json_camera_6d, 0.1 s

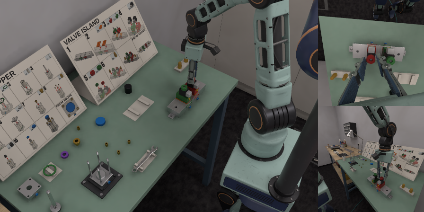R 134 -121 1438, 0 66 75, -28 72 -63, 32. Base. Camera 1115, 0 -66 -75
{"arm": {"position": [0.134, -0.121, 1.438], "rotation": [0.959, 0.216, -0.183, -0.283, 0.720, -0.634], "gripper": 0.032}, "base": [0.000, 0.000, 0.000]}

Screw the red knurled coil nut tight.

{"arm": {"position": [0.134, -0.121, 1.437], "rotation": [0.988, 0.120, -0.098, -0.155, 0.742, -0.652], "gripper": 0.039}, "base": [0.000, 0.000, 0.000]}
